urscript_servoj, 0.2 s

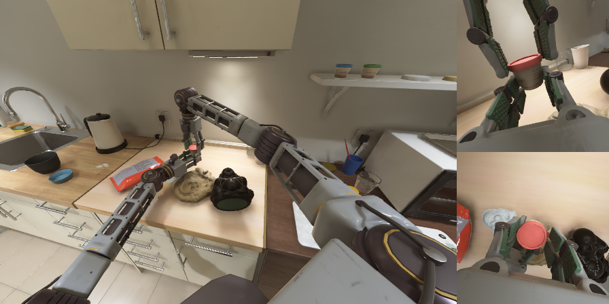R joints 84 27 -66 57 -108 105 -99, 734 -251 1077, 0 -1 -100, -82 -57 1, 57. L joints 51 -2 -50 54 -60 28 -83, 734 -245 1024, 37 -93 0, -93 -37 0, 41. Torso joints 362. Camera 104 -50 1467, 70 -45 -55, -53 -85 0
servoj([1.4716, 0.4757, -1.1445, 0.9969, -1.8768, 1.8386, -1.7222]) # right
rq_move(125) # right
servoj([0.8935, -0.0433, -0.8751, 0.9472, -1.0519, 0.4902, -1.4564]) # left
rq_move(161) # left
set_torso([0.362])

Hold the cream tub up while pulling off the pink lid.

servoj([1.4704, 0.4777, -1.1433, 1.0018, -1.8784, 1.8316, -1.7187]) # right
rq_move(148) # right
servoj([0.8956, -0.0447, -0.8767, 0.9461, -1.0508, 0.4975, -1.4554]) # left
rq_move(182) # left
